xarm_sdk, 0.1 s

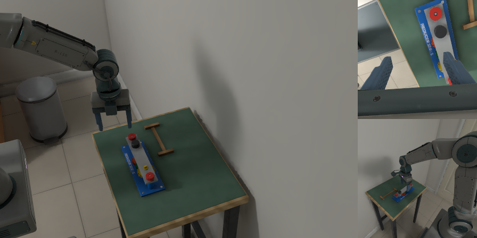R 475 6 169, 1 0 -100, 97 -26 1, 78. Base. Camera 333 -948 1014, 26 70 -66, 93 -37 -2
arm.set_servo_cartesian([475.2, 6.1, 168.7, 179.7, -0.3, 75.2])
arm.set_gripper_position(604)
base.move(0.0, 0.0, 0.0)

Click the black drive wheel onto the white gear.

arm.set_servo_cartesian([471.7, 6.4, 166.6, 180.0, 0.1, 75.2])
arm.set_gripper_position(627)
